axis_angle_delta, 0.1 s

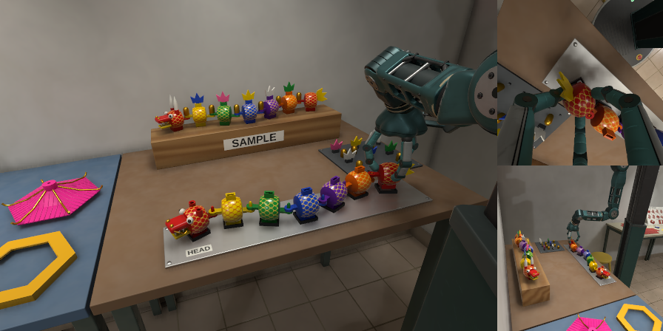R 371 28 847, 0 0 -100, -62 78 0, 44, tips 0 -30 152, 25 14 153, -28 16 152. Base. Camera -263 226 1187, 86 19 -47, 19 -98 -5

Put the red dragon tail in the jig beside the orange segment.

position: 0.0 0.0 -0.8; rotation: 0.61 0.05 -0.79 0.1; gripper: 2.9; thumb: 0.0 0.8 -0.2; index: -1.0 -0.5 -0.3; middle: 1.0 -0.9 -0.5
base: 0.0 0.0 0.0
